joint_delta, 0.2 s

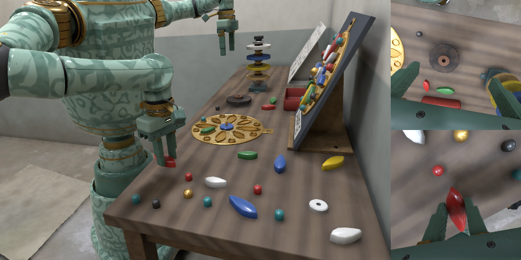R joints 82 62 -94 126 -137 95 56, 382 -258 56, 0 0 -100, -31 -95 0, 28. L joints 113 85 -93 132 137 -119 88, 352 359 221, 1 0 -100, 0 100 0, 110. Torso joints 283. Base. Camera 709 -757 388, -40 82 -41, 91 40 -8

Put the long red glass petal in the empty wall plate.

R524407510466508541498494 L500500500499499501499500 B500500500
